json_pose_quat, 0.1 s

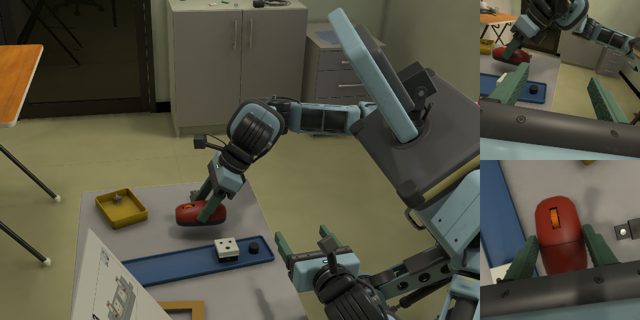R 654 14 67, 53 1 -85, 3 -100 0, 60. L 484 228 134, 14 -99 -1, -99 -14 -1, 80. Camera 732 998 734, -14 -86 -48, -99 15 3
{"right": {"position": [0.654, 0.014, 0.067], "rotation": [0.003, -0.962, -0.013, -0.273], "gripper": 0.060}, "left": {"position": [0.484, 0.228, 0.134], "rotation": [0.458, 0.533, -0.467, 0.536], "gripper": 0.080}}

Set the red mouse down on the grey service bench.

{"right": {"position": [0.660, 0.011, 0.051], "rotation": [-0.004, -0.962, 0.012, -0.272], "gripper": 0.050}, "left": {"position": [0.483, 0.228, 0.135]}}
